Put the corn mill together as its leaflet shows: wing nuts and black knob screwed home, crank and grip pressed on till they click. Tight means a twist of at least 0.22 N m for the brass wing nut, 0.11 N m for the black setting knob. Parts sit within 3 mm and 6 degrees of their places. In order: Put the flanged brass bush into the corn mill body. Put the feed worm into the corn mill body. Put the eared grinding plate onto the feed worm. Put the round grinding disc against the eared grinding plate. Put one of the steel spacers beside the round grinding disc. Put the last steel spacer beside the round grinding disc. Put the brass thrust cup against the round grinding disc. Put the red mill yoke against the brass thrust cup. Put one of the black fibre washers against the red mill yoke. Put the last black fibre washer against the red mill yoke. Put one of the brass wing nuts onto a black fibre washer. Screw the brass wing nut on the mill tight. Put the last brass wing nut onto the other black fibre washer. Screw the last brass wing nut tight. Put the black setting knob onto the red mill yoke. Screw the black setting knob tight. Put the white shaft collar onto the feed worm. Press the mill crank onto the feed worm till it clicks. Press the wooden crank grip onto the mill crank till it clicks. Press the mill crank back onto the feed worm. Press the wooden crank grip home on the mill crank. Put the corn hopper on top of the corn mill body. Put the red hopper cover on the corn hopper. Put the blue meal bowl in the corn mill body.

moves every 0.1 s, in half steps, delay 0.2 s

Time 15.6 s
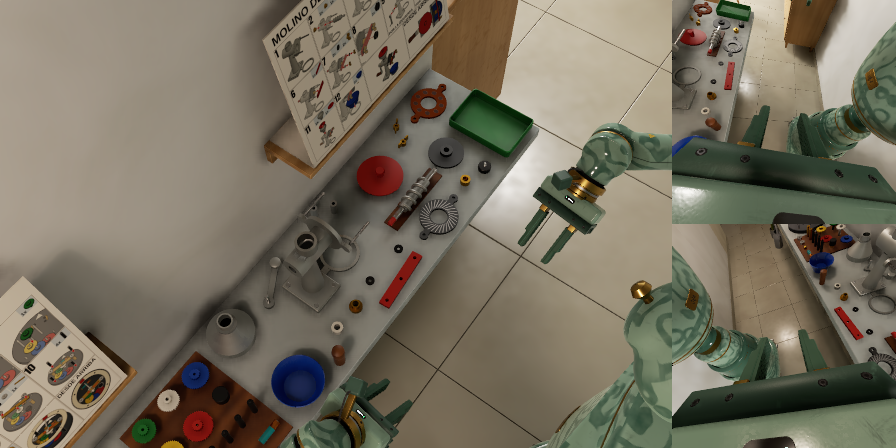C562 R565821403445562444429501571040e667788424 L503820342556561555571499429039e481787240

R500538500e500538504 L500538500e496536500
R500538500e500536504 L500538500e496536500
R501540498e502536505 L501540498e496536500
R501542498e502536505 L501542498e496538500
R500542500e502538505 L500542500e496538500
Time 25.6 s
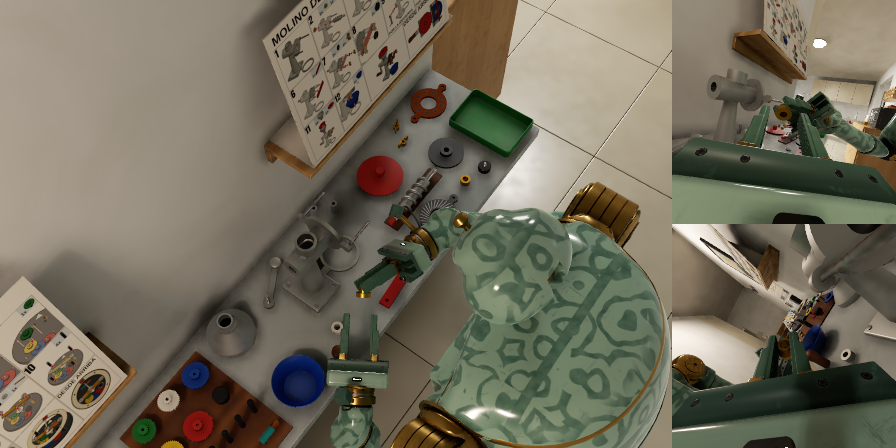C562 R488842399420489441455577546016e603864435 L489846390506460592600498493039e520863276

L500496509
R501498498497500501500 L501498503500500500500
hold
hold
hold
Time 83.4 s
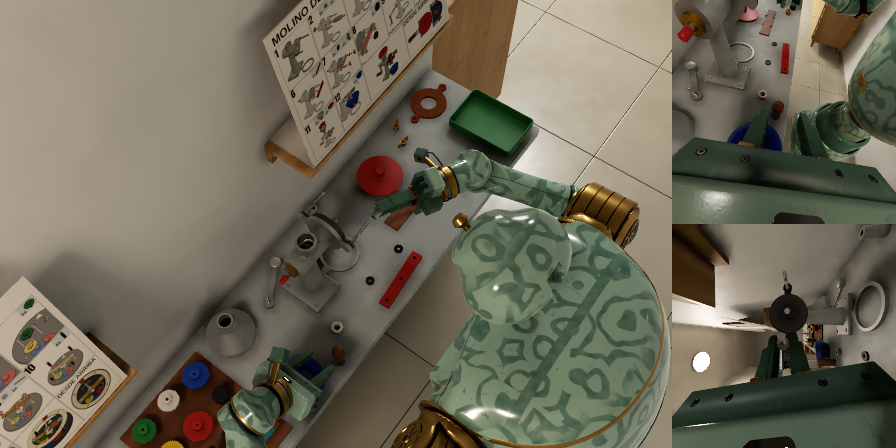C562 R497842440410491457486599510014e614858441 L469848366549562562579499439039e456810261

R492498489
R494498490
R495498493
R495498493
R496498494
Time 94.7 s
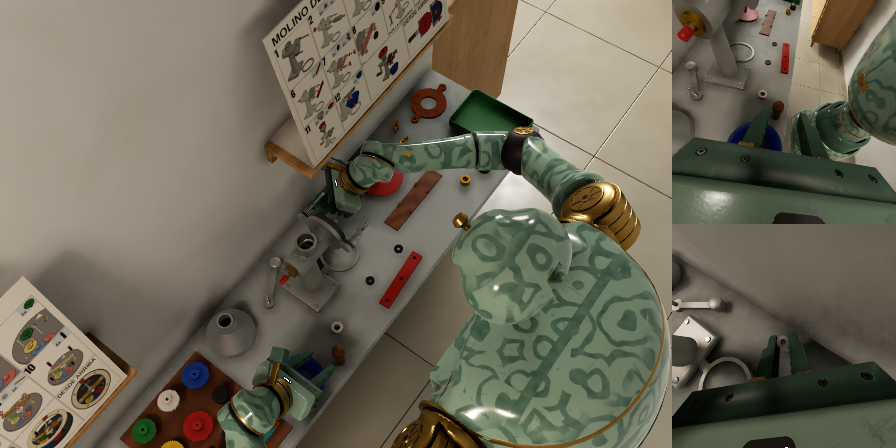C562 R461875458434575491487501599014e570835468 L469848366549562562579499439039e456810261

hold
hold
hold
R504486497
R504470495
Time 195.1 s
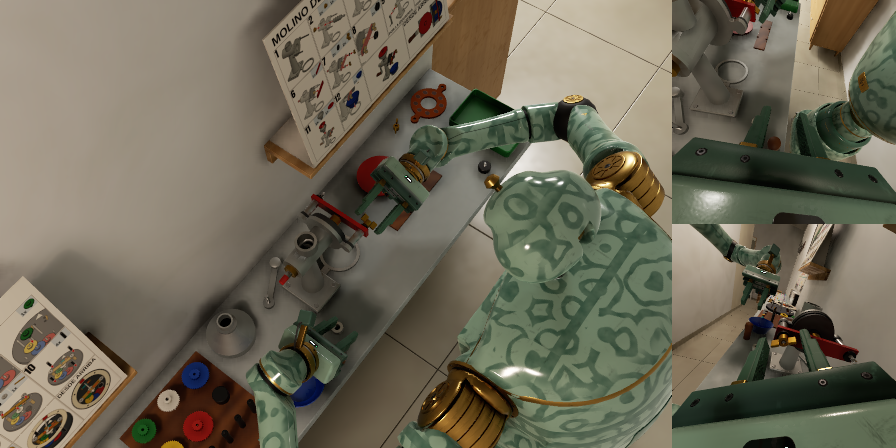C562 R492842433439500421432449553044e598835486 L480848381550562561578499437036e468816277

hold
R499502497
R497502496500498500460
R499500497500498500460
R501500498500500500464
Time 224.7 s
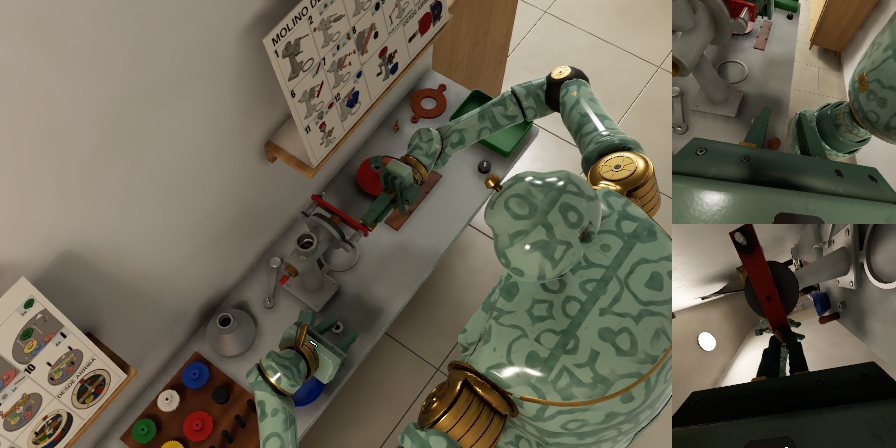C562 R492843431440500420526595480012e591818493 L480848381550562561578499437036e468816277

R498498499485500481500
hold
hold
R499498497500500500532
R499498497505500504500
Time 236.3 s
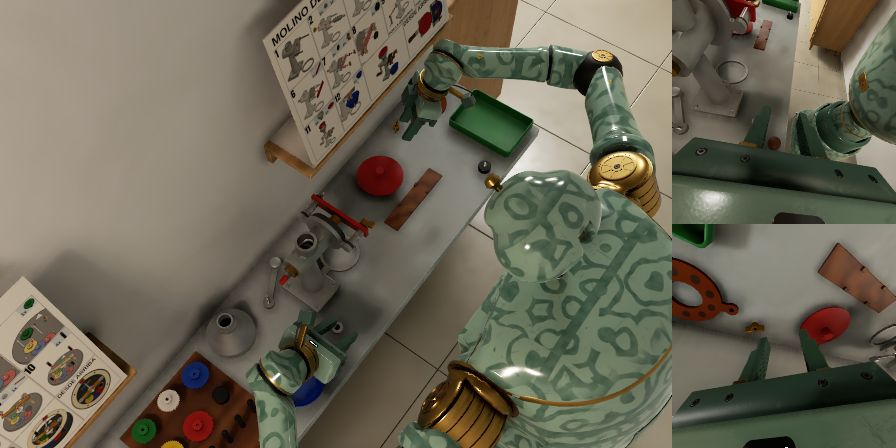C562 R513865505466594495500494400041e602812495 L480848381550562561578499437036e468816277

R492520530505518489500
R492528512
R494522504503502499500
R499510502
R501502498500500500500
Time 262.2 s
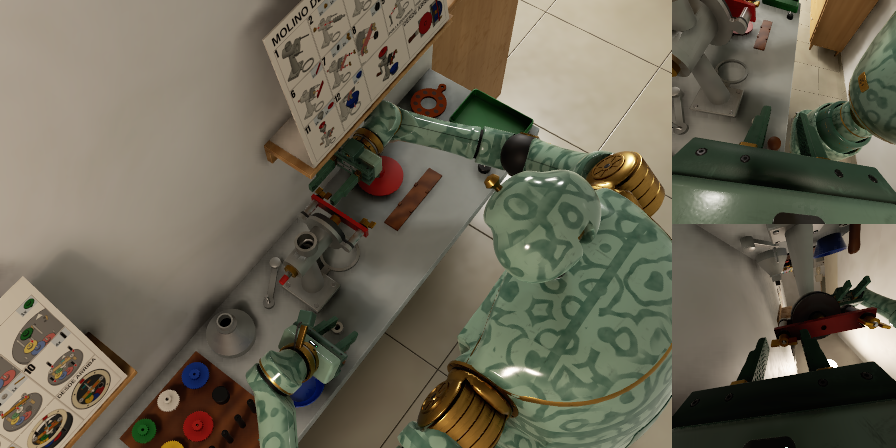C562 R469842449439500421578520441044e572844471 L480848381550562561578499437036e468816277

R500498500511500514460
R500498500474500467500e497504496
R500498500446500432500
R500498500433500417500
R500498500433500414500
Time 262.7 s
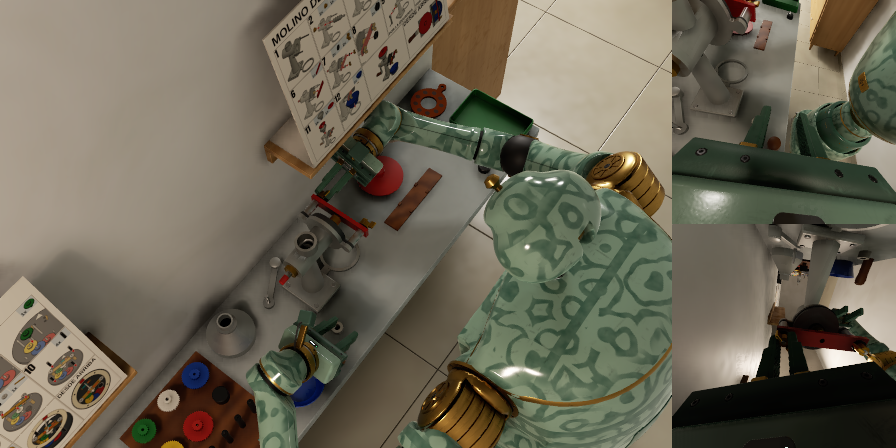C562 R469842449439501420577527442012e572845470 L480848381550562561578499437036e468816277

R500498500433502414500
R500498500431502413500
R500498500431500413500
R500498500431500413500e501496503
R500498500431500413500
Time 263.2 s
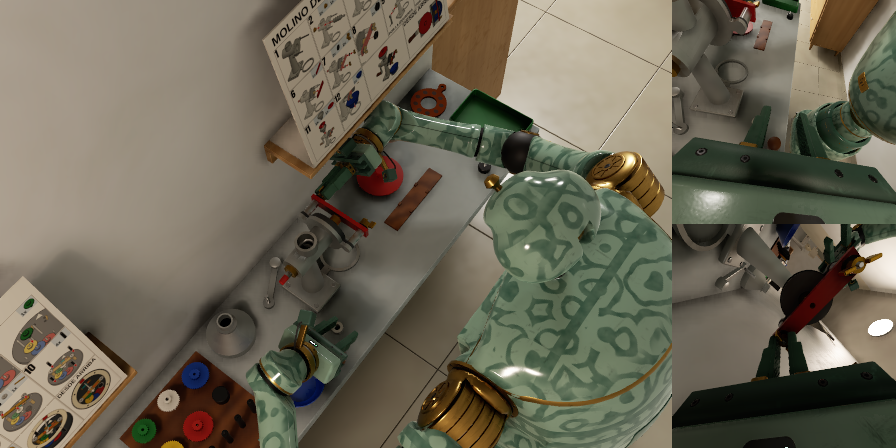C562 R469842449439501421558432455012e573844472 L480848381550562561578499437036e468816277

R500498500436500420500
R500498500460500450500
hold
hold
hold
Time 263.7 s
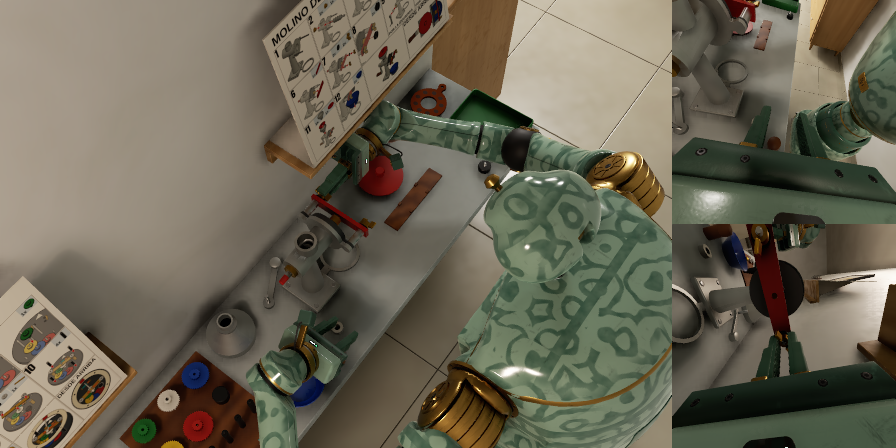C562 R469842449440501420501400498012e573842473 L480848381550562561578499437036e468816277

R500498500500500500532
R500498500505500504500
R501500498528500534500
R503500499554500568500
R503500499566500585500
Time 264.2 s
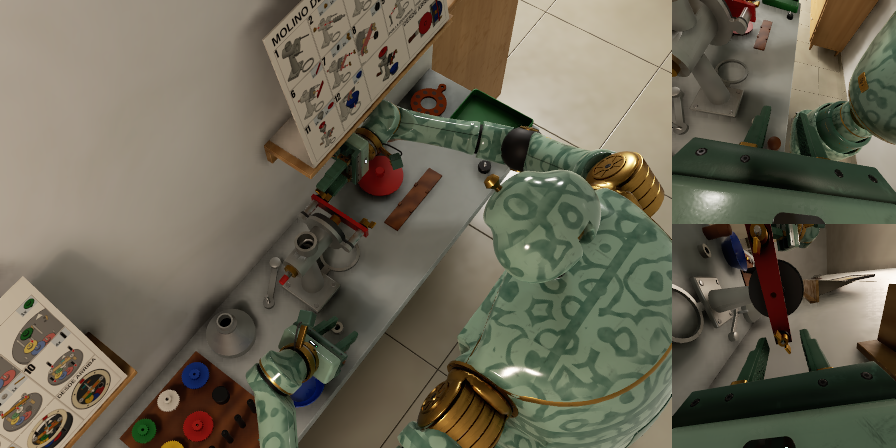C562 R469842449440501420505400495044e573842473 L480848381550562561578499437036e468816277

R501500498563500581460e496510489
R500498500542500551460
R500498500511500514467
R502498501475500468500
R502498501446500432500
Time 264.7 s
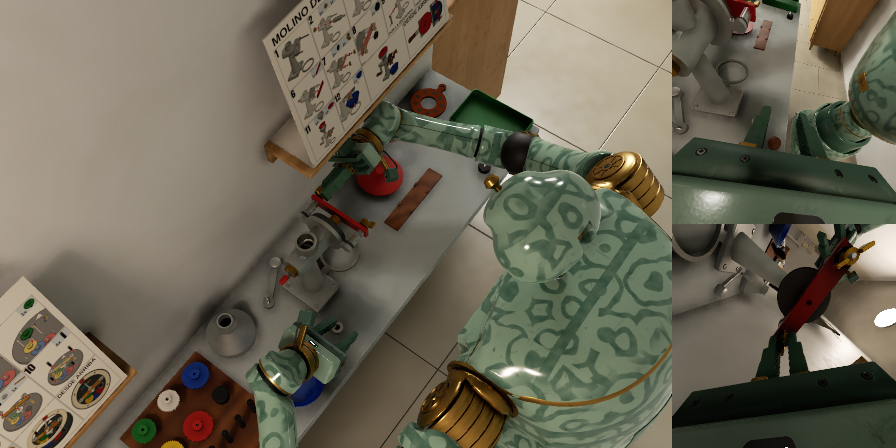C562 R469842449439501420558432455012e572844472 L480848381550562561578499437036e468816277

R500498500433500414500
R500498500435500418532
R502498501460502450500
R502498501490500484500
R503500499525500530500e497506492
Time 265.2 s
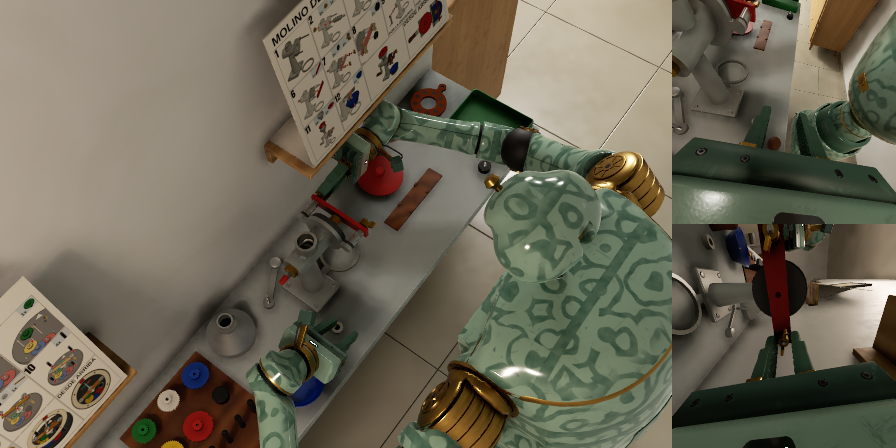C562 R469842449439501421502400498044e573842473 L480848381550562561578499437036e468816277

R501500498554500568500
R501500498566500585500
R500498500569498587500
R500500500569500587500
R500498500569500587500
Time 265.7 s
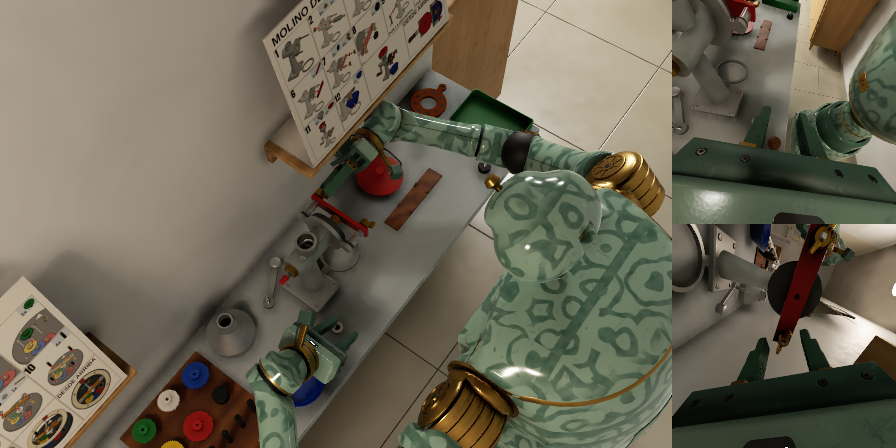C562 R469842449439501420553426458044e572843472 L480848381550562561578499437036e468816277

R501498498567500586500
R501498498567498586500
R503500499567500586500
R502500501564500580460e497508492
R500500500542500551460
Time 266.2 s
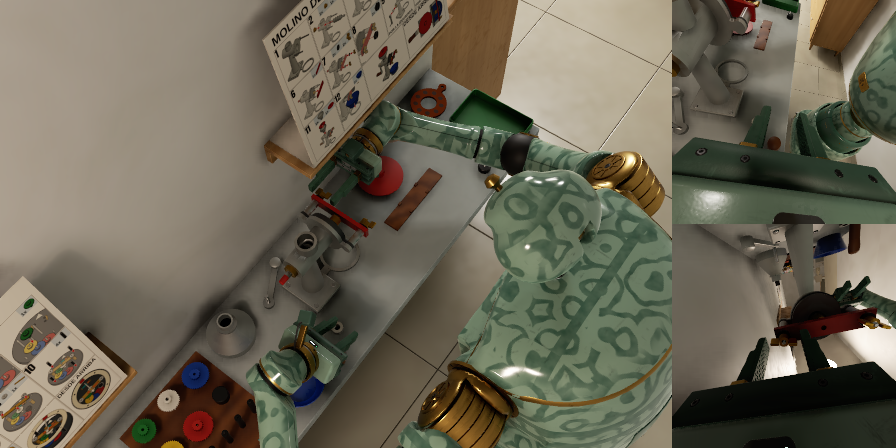C562 R469842449440501420579510440044e572844471 L480848381550562561578499437036e468816277

R500498500511500514470
R500498500475500468500
R500498500446500432500
R500498500433500417500
R500498500431500413500
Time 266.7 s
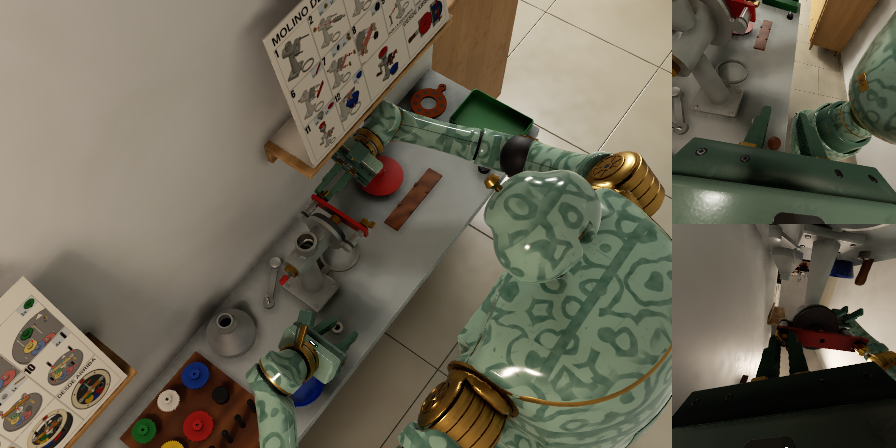C562 R469842449439501420578518441012e572845470 L480848381550562561578499437036e468816277

R500498500431502413500
R500498500433502414500
R500498500433500414500e501498503
R501498498431500413500
R501498498431500413500
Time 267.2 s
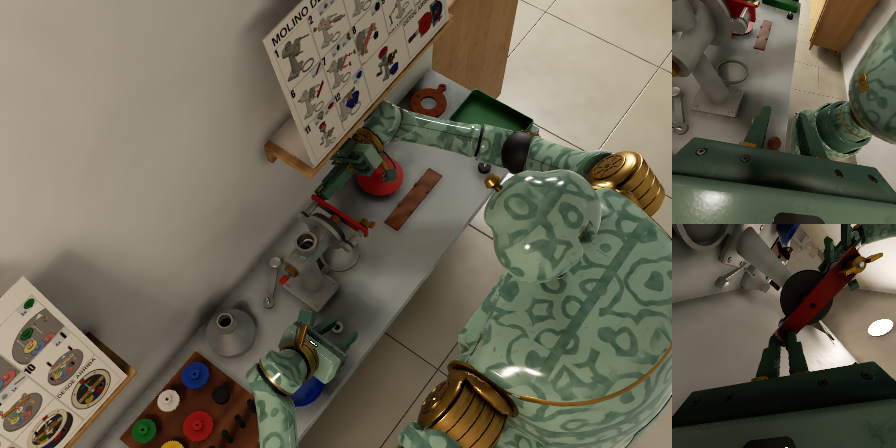C562 R469842449439501420552425459012e572843472 L480848381550562561578499437036e468816277

R501498498436500420532
R501498498460500450500
R501498498489500486500
R502500501525500532500
R502500501554500568500
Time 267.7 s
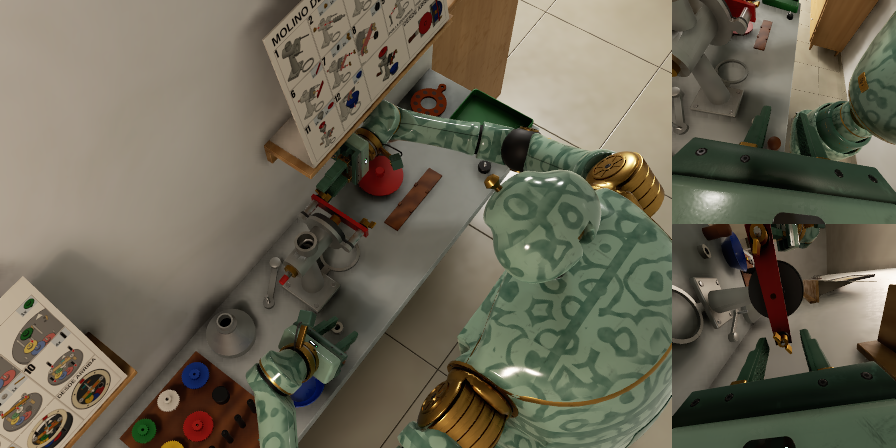C562 R469842448440501420501400498044e573842473 L480848381550562561578499437036e468816277

R500500500568500584500
R501500498565500582460e496508489
R501498498539500552460
R500498500511500514467
R502498501475500468500
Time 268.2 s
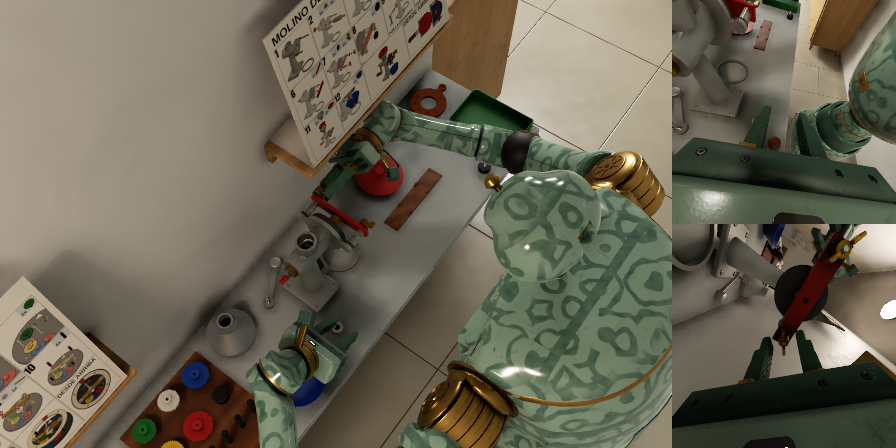C562 R469842448439501420557430456017e572843472 L480848381550562561578499437036e468816277

R502498501446500432500
R502498501434500415500
R502498501435502418532
R502498501459502447500
R501500498489500486500
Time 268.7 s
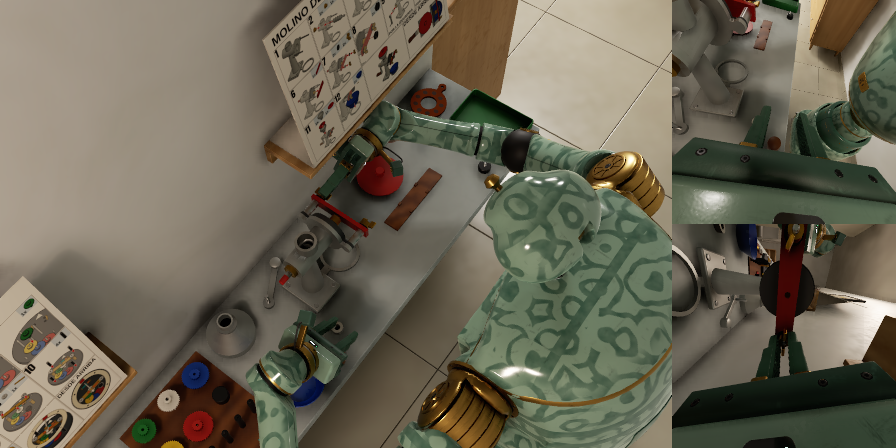C562 R469842449439501421509401492032e573842473 L480848381550562561578499437036e468816277

R501498498525498532500
R500498500554498568500e494508490
R500500500567500583500
R501500498569500587500
R501498498569500587500
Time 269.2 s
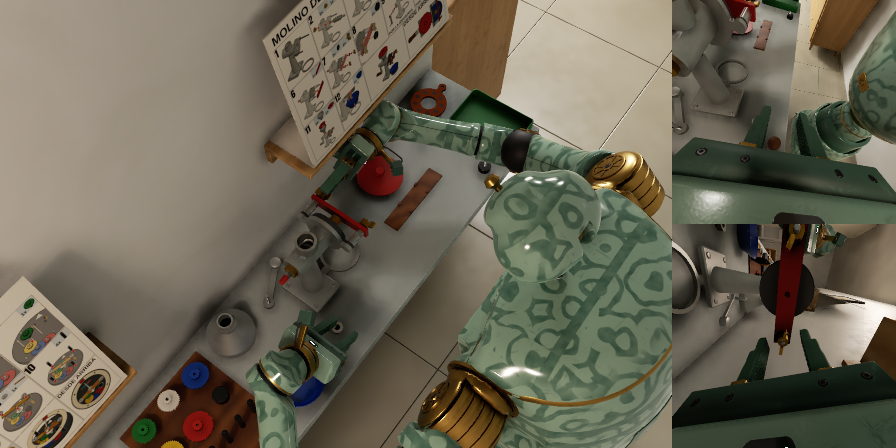C562 R469842449439501420540414468044e572844472 L480848381550562561578499437036e468816277

R502498501569500587500
R502500501567500586500
R501500498569498587500
R501500498569498587500
R500498500563500581460
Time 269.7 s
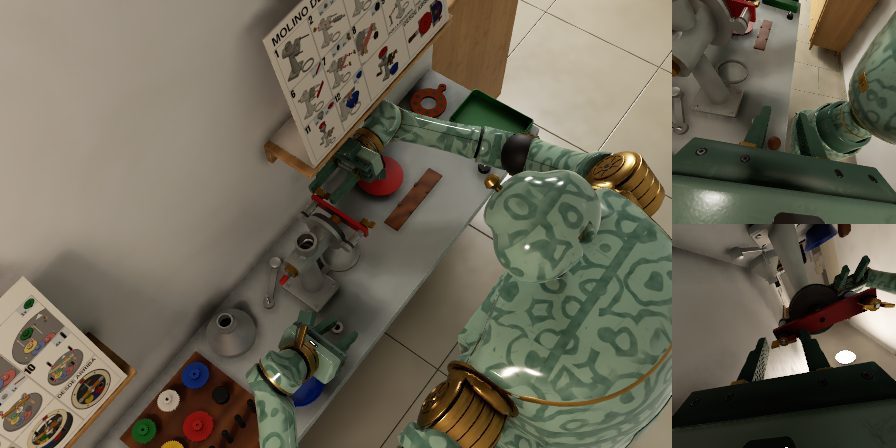C562 R469842448439501421579500439044e572844471 L480848381550562561578499437036e468816277

R500500500539500552460
R500500500511500514467
R499502502476500466500e499502497
R499500502447502430500
R500502500434502415500
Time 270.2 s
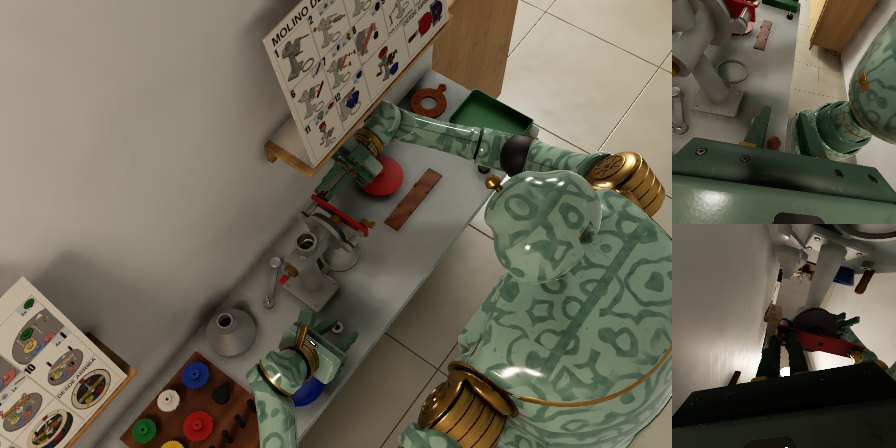C562 R469842448440501420574536444012e572845470 L480848381550562561578499437036e468816277

R500502500431500413500
R500502500432500412500
R500502500432500412500
R503500499430500411500
R503500499432500412500e501498503
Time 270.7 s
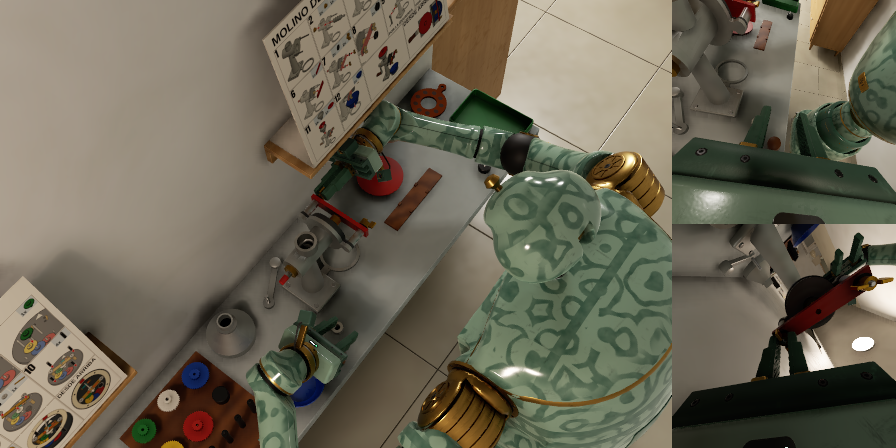C562 R469842449439501421564440451012e572844472 L480848381550562561578499437036e468816277

R503500499431500413500
R503500499436500420500
R504498497460500450500
hold
R504498497497498496500
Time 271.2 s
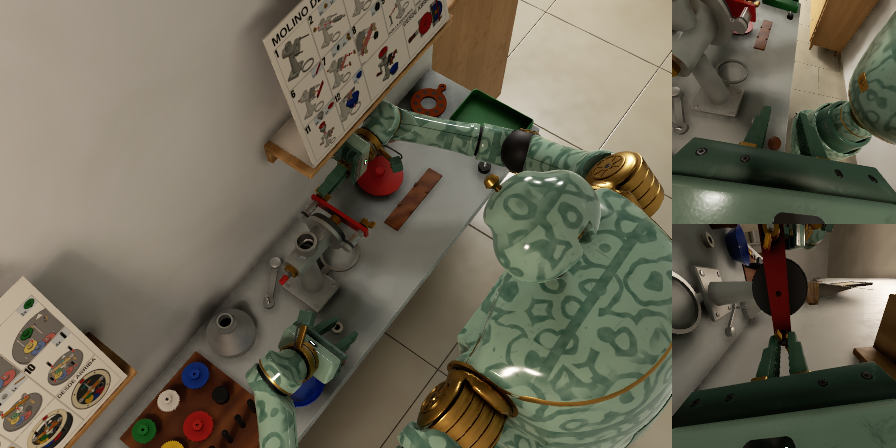C562 R469842449439501421503400497012e573843473 L480848381550562561578499437036e468816277

hold
hold
R504498497498500499532
R504498497503500504500
R504498497528498534500
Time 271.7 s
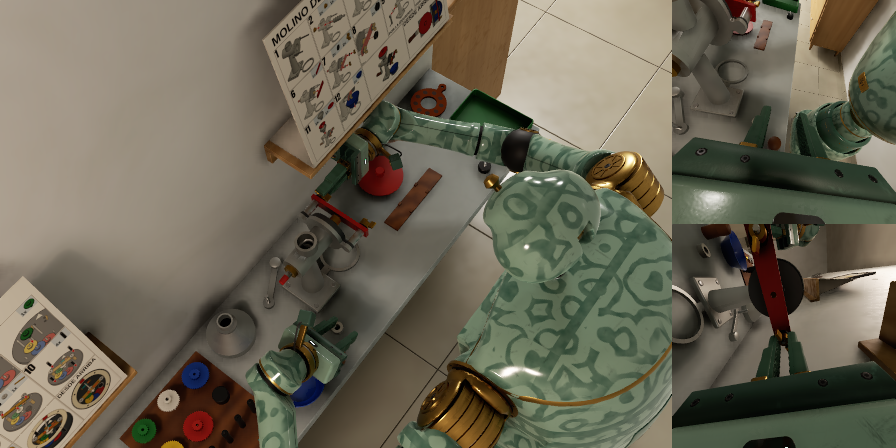C562 R469842449439501421500400499012e573843473 L480848381550562561578499437036e468816277

R500498500556498569500
R500498500567498586500
R501498498563500581460
R503498499540500550460
R502500501512500512460
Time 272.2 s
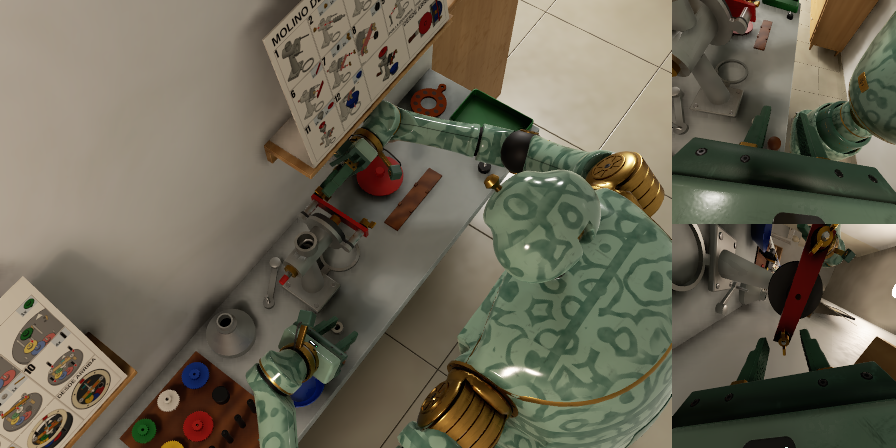C562 R469842448439501420548420463044e572843472 L480848381550562561578499437036e468816277

R500498500475500468487
R501498498446500432500e498500499
R501498498433500417500
R501498498434500420532
R501498498458500449500
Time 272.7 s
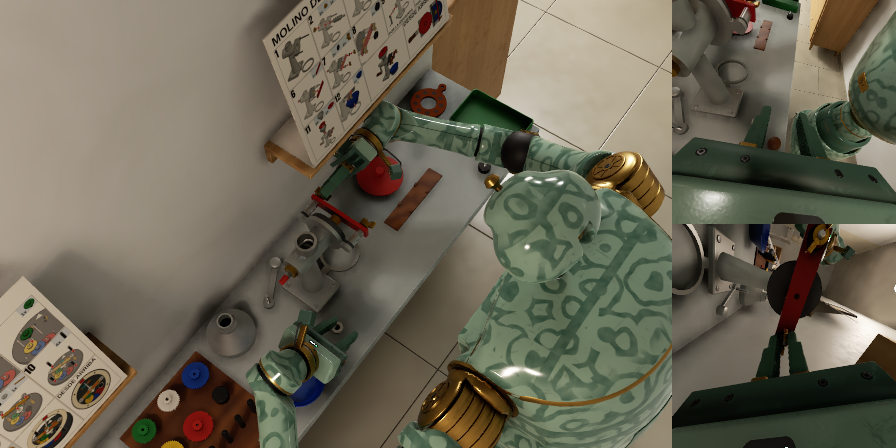C562 R469842448439501420523405481012e572843472 L480848382550562561578499437036e468816277

R502498501489500486500
R502500501525500532500
R500500500554500568500
R501500498567500583500
R500498500569500587500
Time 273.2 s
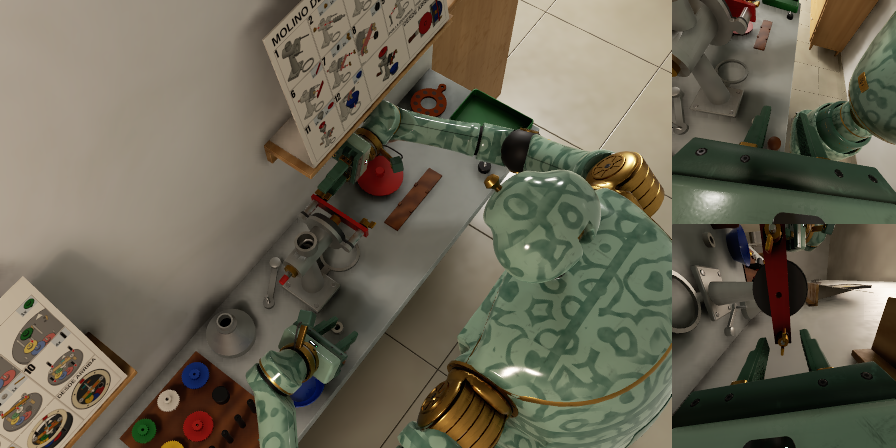C562 R469842448440501420518403486044e572843473 L480848381550562561578499437036e468816277

R500498500569500587500
R500500500569500587500
R503500499569500587500e496508489
R503500499567500586500
R501500498567498586500
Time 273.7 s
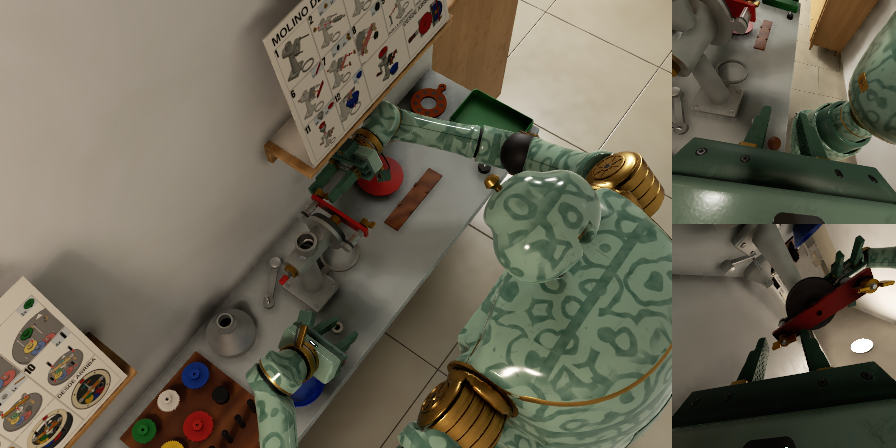C562 R469842448439501421576470442044e572844472 L480848381550562561578499437036e468816277

R500498500565500582460
R500498500542500551460
R500500500512500512460
R500498500475500468485
R500498500446500432500
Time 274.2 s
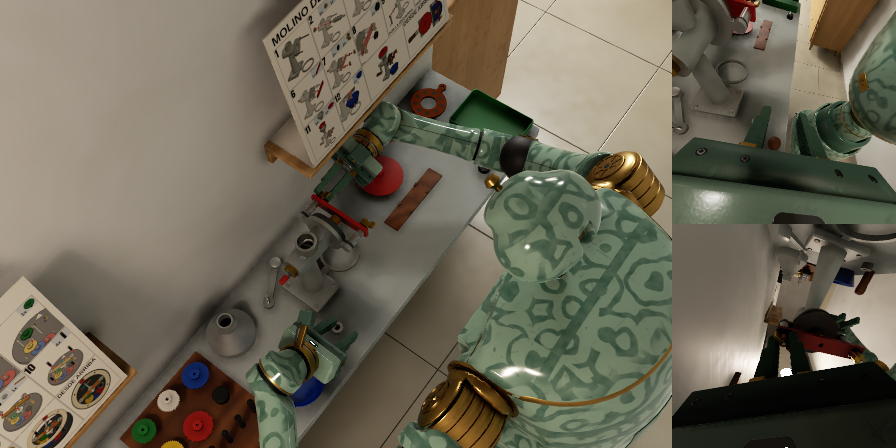C562 R469842448439501421570548447012e572845470 L480848381550562561578499437036e468816277

R500498500432500416500
R500498500431502413500e502502501
R500498500433500414500
R500498500433500414500
R500498500431500413500
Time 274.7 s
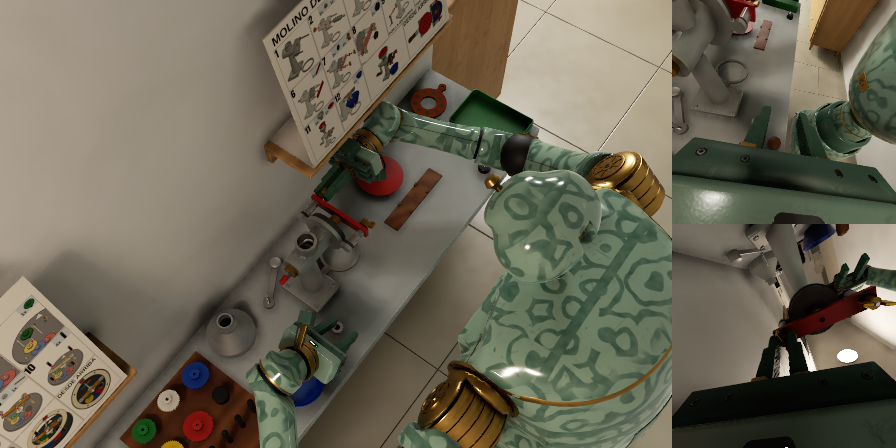C562 R469842448439501421575467442012e572844471 L480848381550562561578499437036e468816277

R500498500431502413500
R500498500433502414500
R500498500436500420532
R500498500460500450500e500500500
R501500498489500486500
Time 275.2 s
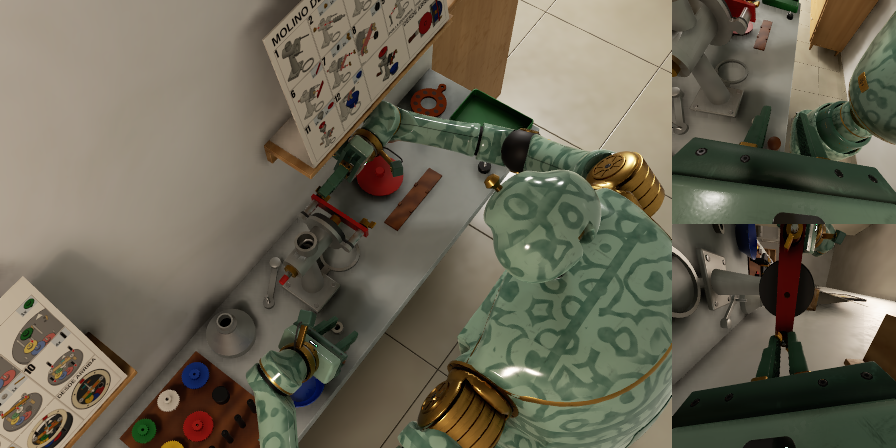C562 R469842448439501420516402487014e572843473 L480848381550562561578499437036e468816277

R503500499525500532500
R503500499554500568500
R501500498567500583500
R500498500566500580460
R500498500541500553460
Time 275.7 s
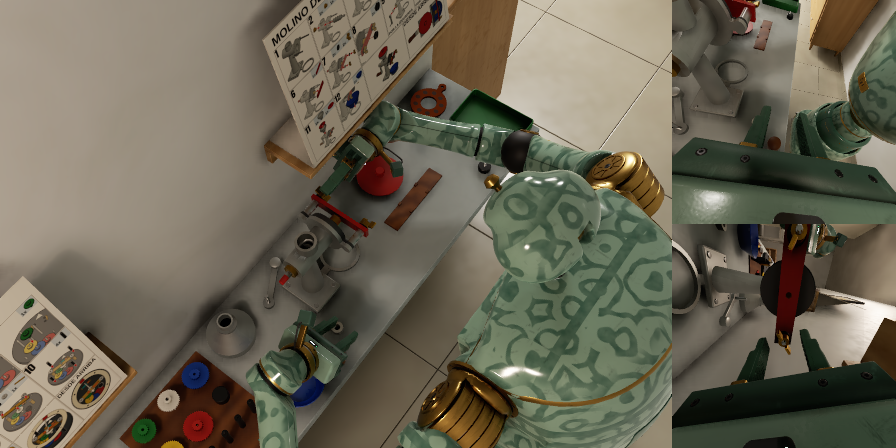C562 R469842448439501420540414468044e572843472 L480848381550562561578499437036e468816277

R501498498511500514473
R501500498475500468500
R501498498446500432500e500498500
R501498498433500414500
R501498498436500420532
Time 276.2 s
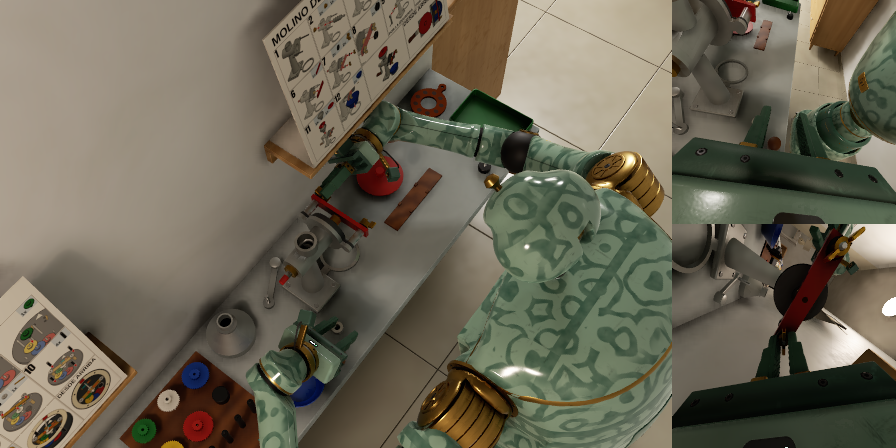C562 R469842448439501421538413470012e572843472 L480848381550562561578499437036e468816277

R501498498458500449500
R502498501489500486500
R502500501525500530500
R501500498554500568500
R501500498567500583500
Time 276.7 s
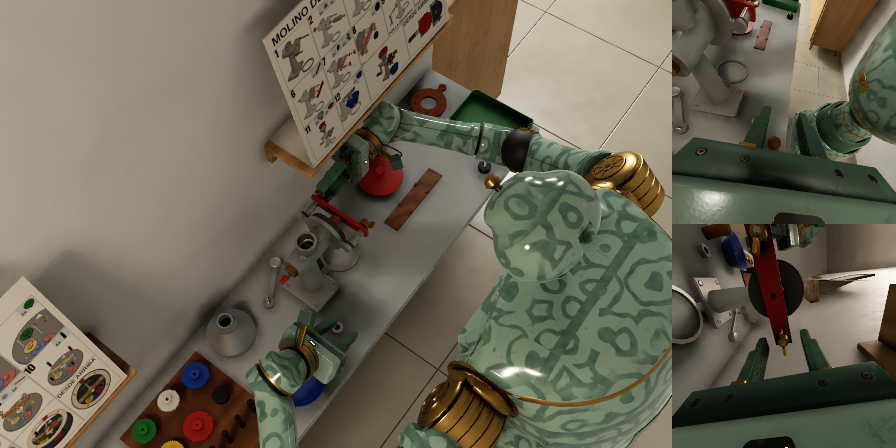C562 R469842448439501421505400495044e572843473 L480848381550562561578499437036e468816277

R500498500569500587500
R500498500569498587500e495508491
R501500498567498586500
R502500501567500586500
R502498501569500587500
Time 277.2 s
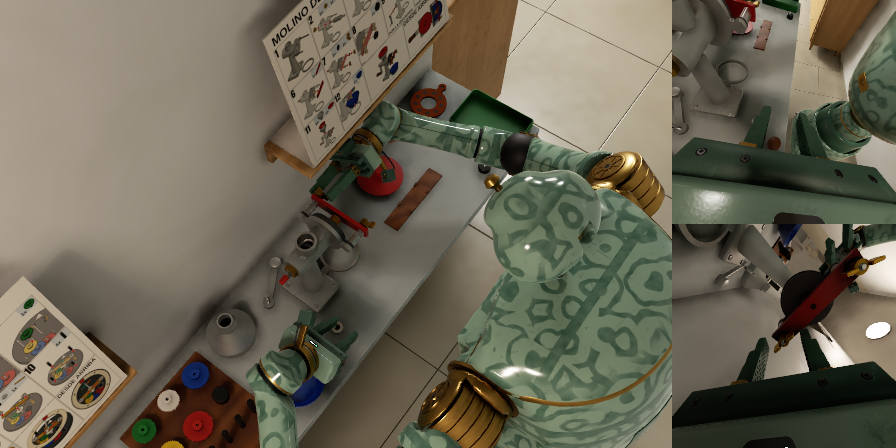C562 R469842448439501420573460444044e572845471 L480848381550562561578499437036e468816277

R500498500569500587500
R501498498563500581460
R501500498540500550460
R500500500511500514468
R500500500479500474500
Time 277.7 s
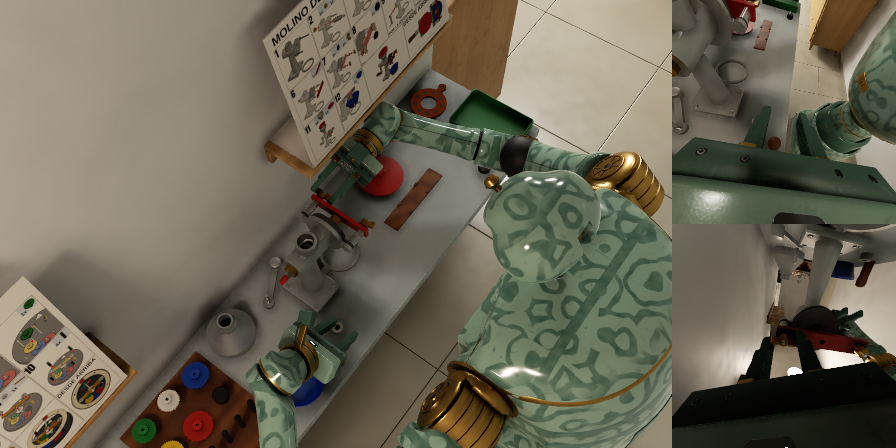C562 R469842448439501421570547447012e572845470 L480848381550562561578499437036e468816277

R500500500456500443500
R500500500445500429500e500498500
R500500500443500428500
R500500500443500428500
R500500500448500433500
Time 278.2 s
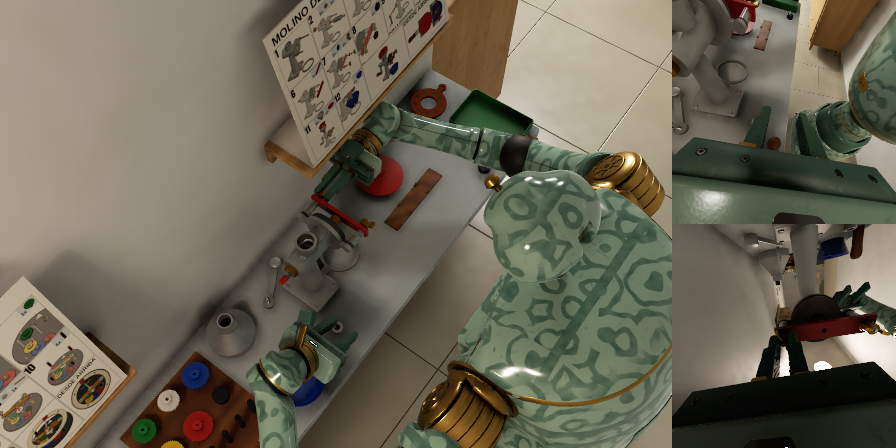C562 R469842448440501420579489440012e572845470 L480848381550562561578499437036e468816277

R500500500465500457500
hold
R502498501497500496500
hold
hold
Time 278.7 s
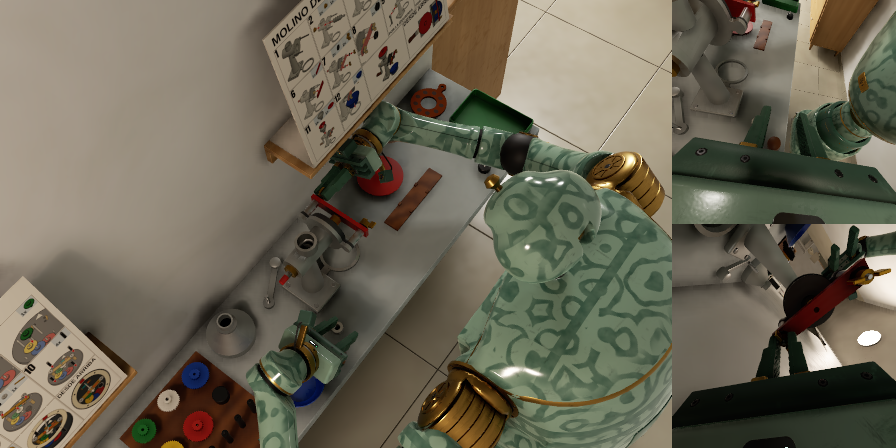C562 R469842448439500420569451447012e572844471 L480848381550562561578499437036e468816277

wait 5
R502498501473500465500
R502498501443500428500
R502498501433500414500e501498503
R502496501435500418500
R502496501457500446500
hold
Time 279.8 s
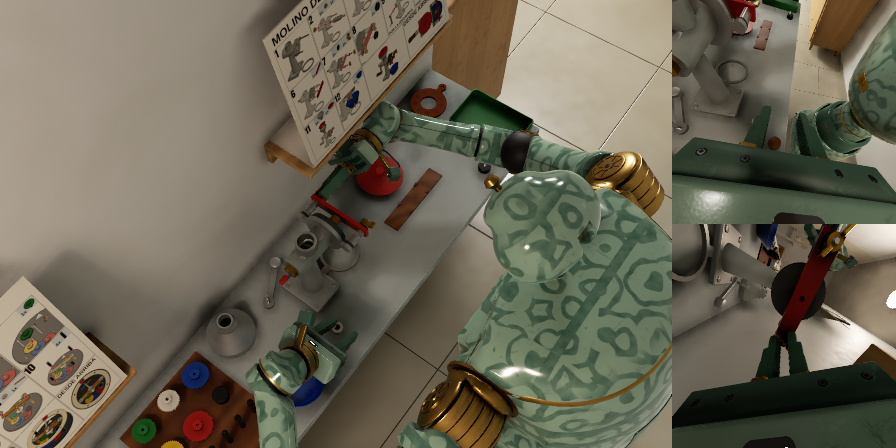C562 R469842448439501421533409474012e572843472 L480848381550562561578499437036e468816277

hold
hold
R502496501504500506500
R502496501509500513531
R502496501508500511500
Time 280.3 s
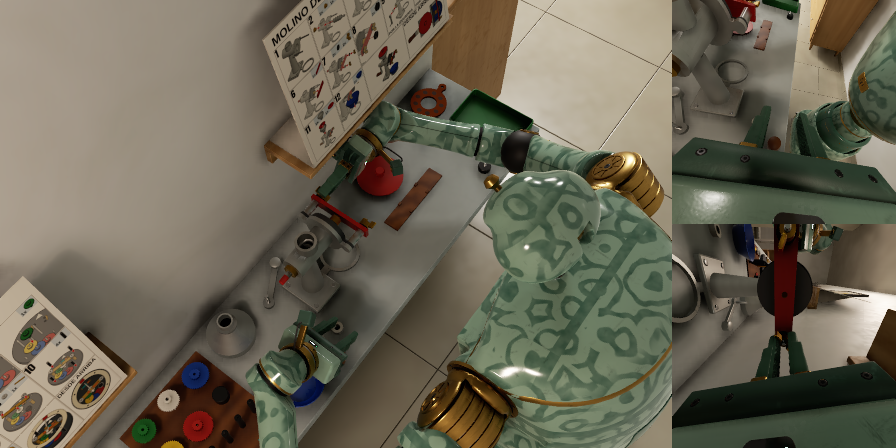C562 R469842448439501421520403484012e572843472 L480848381550562561578499437036e468816277

hold
hold
R502500501
R511500510
R519500520
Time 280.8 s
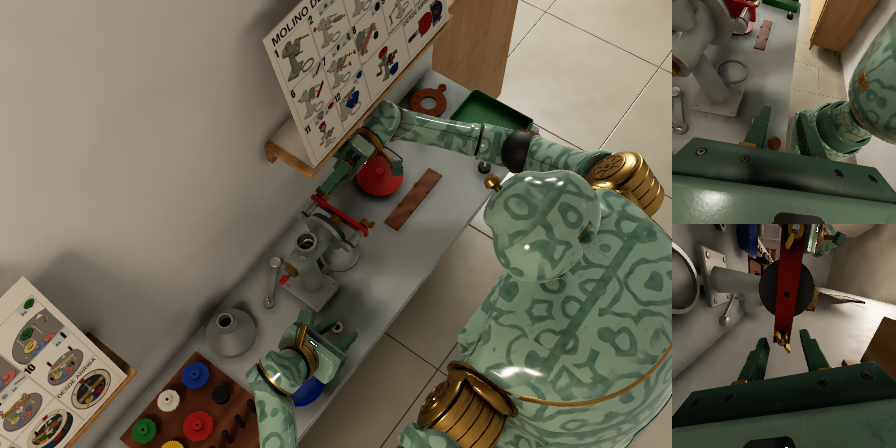C562 R469842449439501421525405480043e573843472 L480848381550562561578499437036e468816277

R523500526
R521500526
R513498515
hold
hold
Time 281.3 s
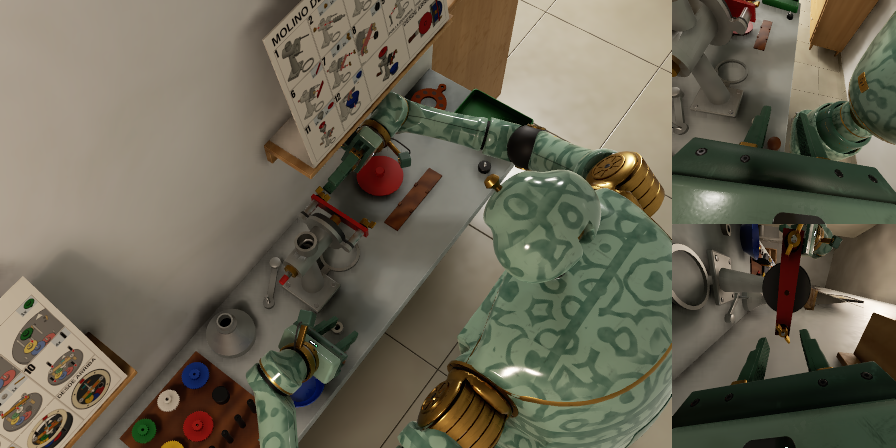C562 R474842454439501421525405480043e576842475 L480848381550562561578499437036e468816277

hold
hold
hold
R501500498
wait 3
R507500499509500509500 L504498497
R514502498520498518500 L506498496
R519502498525498526500
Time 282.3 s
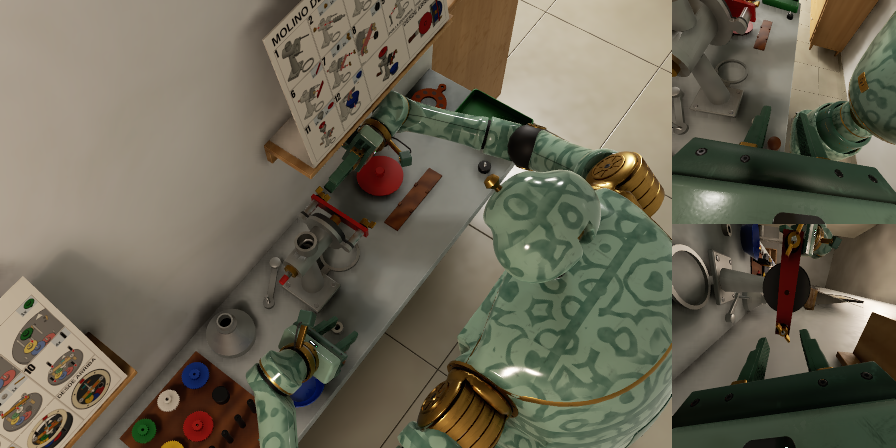C562 R474842454439502421527407477043e577842475 L481848381550562561578499437036e468816277

R519502498527498526500
R519500498527498526500 L501500498
R519500498527498526500
R520500496527498526500
R520500496527496526500
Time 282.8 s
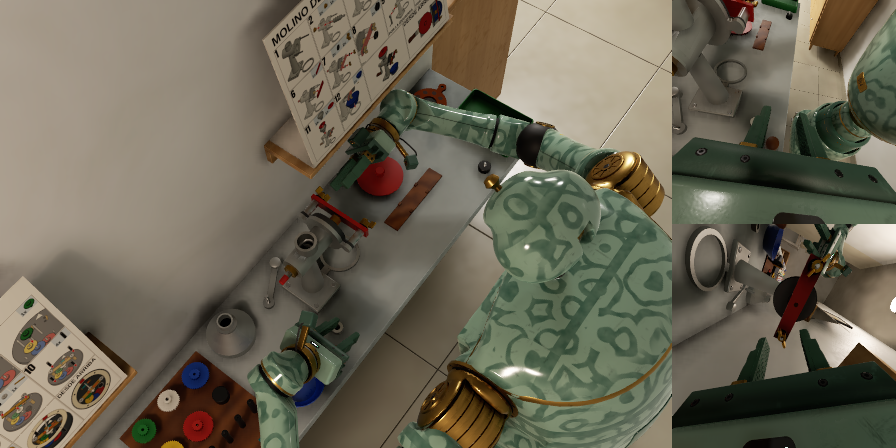C562 R479842454440506420549424457043e582843476 L481848381550562561578499437036e468815276

R520502496527496526500
R519502498527496526500e516504499
R519500498528496525500e516504499
R520500496528494525500
R519502498527494526500
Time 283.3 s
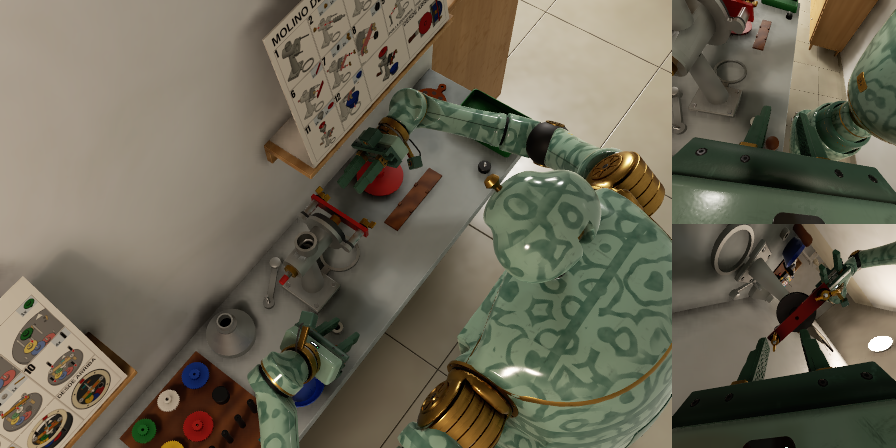C562 R484843453440511421567452443043e587844477 L481848381550562561578499437036e468815276

R519502498527494526500
R519500498527494526500
R519500498527494526500
R519500498526494524500
R519502498526494524500
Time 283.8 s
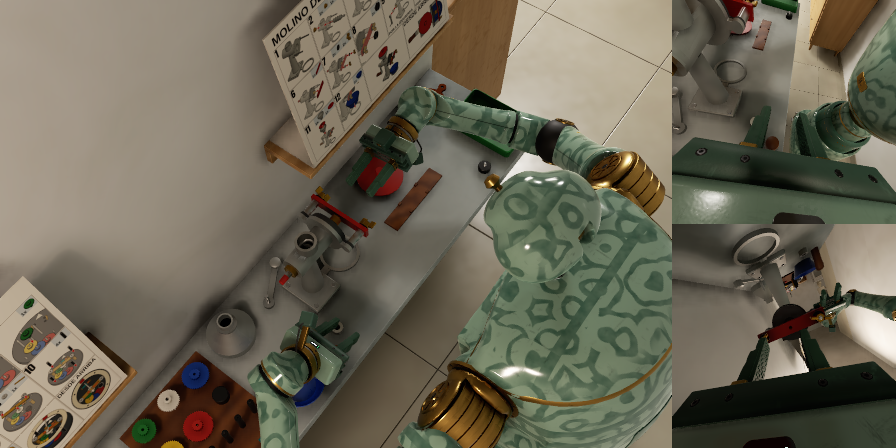C562 R488843453441516421577482439043e590844478 L481848381550562561578499437036e468815276

R519502498527492526500
R520500496527492526500
R519500498526492524500
R519500498527492526500
R519500498527492526500
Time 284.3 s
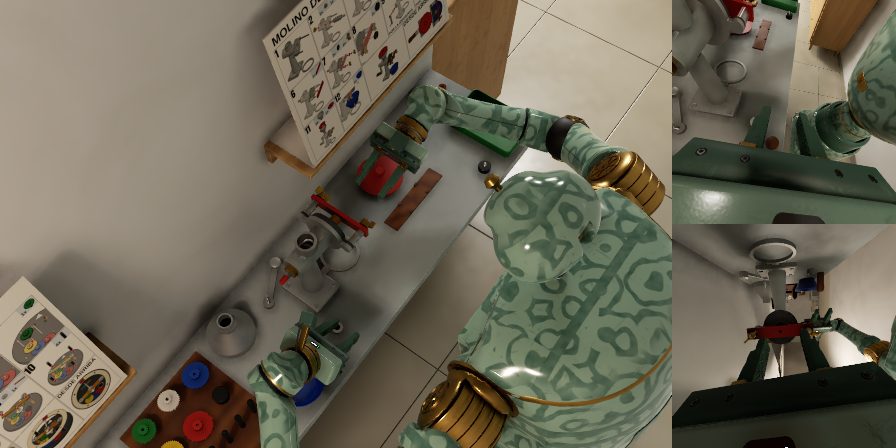C562 R493844452441521422581516444043e595843479 L481848381550562561578499437036e468815276

R519502498528492525500
R520502496526490524500
R520500496525488526500
R519500498525488526500
R519502498526490524500
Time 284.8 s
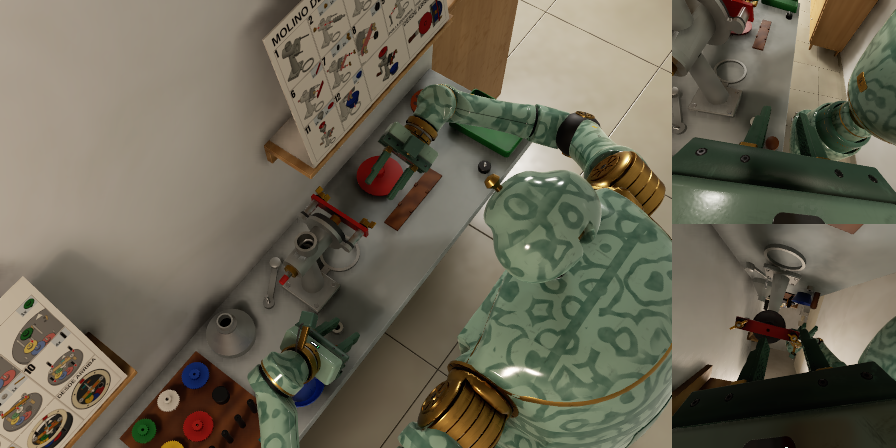C562 R499844452442527423576551461043e601841481 L481848381550562561578499437036e468815276

R520502496528490525500
R519502498526488524500
R519500498525486526500
R519500498525486526500
R520500496526488524500
